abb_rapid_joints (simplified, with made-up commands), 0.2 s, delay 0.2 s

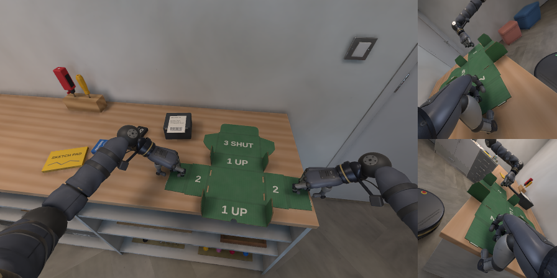R joints 37 44 -40 74 98 -79 -83, 517 -259 13, 0 12 -99, -2 99 12, 28, tips 16 17 106, 16 77 108, 6 43 74, -10 40 66, -21 39 60. L joints 29 37 -25 80 85 -83 -76, 508 227 11, 0 -12 -99, -2 99 -12, 28, tips 16 -17 107, 16 -77 108, 6 -44 74, -10 -40 66, -21 -39 60. Torso joints 757. Base. Camera 130 15 622, 70 13 -71, 18 -98 0
T_ROB_R: MoveAbsJ [37.4,44.3,-40.1,73.9,98.2,-78.7,-82.5], v10, fine, tool0;
T_ROB_R: g_MoveTo 27.9;
T_ROB_R: Set_thumb [16.0,17.1,106.5];
T_ROB_R: Set_index [16.4,76.5,107.7];
T_ROB_R: Set_middle [5.9,43.5,74.2];
T_ROB_R: Set_ring [-9.7,40.2,66.0];
T_ROB_R: Set_little [-21.3,39.2,59.7];
T_ROB_L: MoveAbsJ [28.7,36.7,-25.4,80.2,85.5,-83.3,-75.5], v10, fine, tool0;
T_ROB_L: g_MoveTo 28.4;
T_ROB_L: Set_thumb [16.1,-16.7,106.8];
T_ROB_L: Set_index [16.4,-76.5,107.7];
T_ROB_L: Set_middle [6.1,-43.6,74.2];
T_ROB_L: Set_ring [-9.8,-40.1,66.4];
T_ROB_L: Set_little [-21.4,-39.1,59.9];
Set_torso [757.4];
Set_base [0.0,0.0,0.0];

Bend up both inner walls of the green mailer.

T_ROB_R: MoveAbsJ [37.7,42.4,-40.6,70.7,97.5,-78.5,-84.8], v80, fine, tool0;
T_ROB_R: g_MoveTo 28.4;
T_ROB_R: Set_thumb [15.9,17.2,106.4];
T_ROB_R: Set_index [16.4,76.6,107.7];
T_ROB_R: Set_middle [5.9,44.2,74.3];
T_ROB_R: Set_ring [-9.5,40.3,66.5];
T_ROB_R: Set_little [-21.1,39.5,60.0];
T_ROB_L: MoveAbsJ [28.3,35.5,-26.0,78.7,84.6,-82.1,-76.7], v40, fine, tool0;
T_ROB_L: Set_thumb [16.1,-16.6,106.7];
T_ROB_L: Set_index [16.4,-76.6,107.7];
T_ROB_L: Set_middle [6.2,-43.4,74.8];
T_ROB_L: Set_ring [-9.8,-40.0,66.8];
T_ROB_L: Set_little [-21.2,-39.1,60.5];
